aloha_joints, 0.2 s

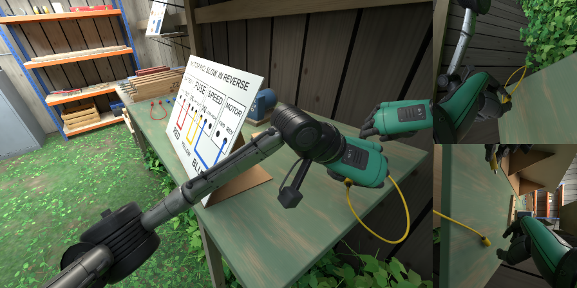R joints 83 36 -39 65 85 -68 -92, 753 -222 63, 64 1 -77, -1 100 -1, 16, tips 15 25 124, 15 69 125, 6 43 74, -10 40 66, -22 39 60. L joints 76 11 -52 95 57 -68 -55, 584 -129 56, 61 -17 -77, 27 96 0, 4, tips 15 -33 124, 16 -59 126, 7 -44 65, -10 -43 58, -22 -41 52. Torso joints 112. Base. Head 17 15. Camera 231 28 359, 79 28 -54, 28 -96 -9
[1.319, 0.192, -0.900, 1.666, 1.000, -1.182, -0.959, 0.04, 0.015, -0.033, 0.124, 0.016, -0.059, 0.126, 0.007, -0.044, 0.065, -0.010, -0.043, 0.058, -0.022, -0.041, 0.052, 1.443, 0.627, -0.680, 1.143, 1.487, -1.188, -1.599, 0.17, 0.015, 0.025, 0.124, 0.015, 0.069, 0.125, 0.006, 0.043, 0.074, -0.010, 0.040, 0.066, -0.022, 0.039, 0.060, 0.112, 0.000, 0.000, 0.000, 0.300, 0.270]

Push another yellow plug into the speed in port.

[1.320, 0.192, -0.899, 1.667, 1.000, -1.183, -0.959, 0.00, 0.015, -0.040, 0.122, 0.016, -0.052, 0.124, 0.007, -0.044, 0.065, -0.011, -0.043, 0.058, -0.021, -0.041, 0.052, 1.409, 0.617, -0.679, 1.117, 1.495, -1.179, -1.634, 0.17, 0.015, 0.025, 0.124, 0.015, 0.069, 0.125, 0.006, 0.043, 0.074, -0.010, 0.040, 0.067, -0.021, 0.039, 0.060, 0.112, 0.000, 0.000, 0.000, 0.299, 0.271]
